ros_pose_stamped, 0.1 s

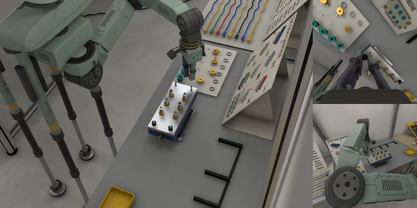R 579 192 998, 0 1 -100, 78 -62 -1, 13. Base. Camera 1073 -720 2029, -39 53 -75, 85 52 -8
pose: {position: {x: 0.5786, y: 0.1924, z: 0.9977}, orientation: {x: -0.900, y: -0.435, z: 0.000, w: 0.004}}
gripper: {position: 0.0129}
base: {forward: 0.0000, left: 0.0000, turn_left: 0.000}

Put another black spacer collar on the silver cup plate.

pose: {position: {x: 0.5881, y: 0.1757, z: 0.9934}, orientation: {x: -0.900, y: -0.435, z: -0.001, w: 0.001}}
gripper: {position: 0.0075}
base: {forward: -0.0001, left: 0.0001, turn_left: 0.000}
